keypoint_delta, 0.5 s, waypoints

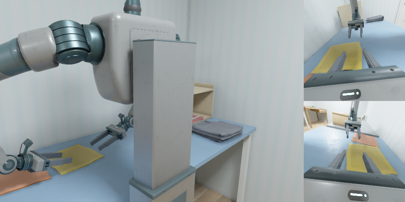R -297 490 1076, -66 31 -68, -73 -4 69, 69. L -414 490 933, 53 31 79, 82 4 -57, 69. Base. Camera 563, 0 22 98, 100 -1 0

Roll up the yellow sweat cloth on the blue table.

R500540500 L500540500 B500500500
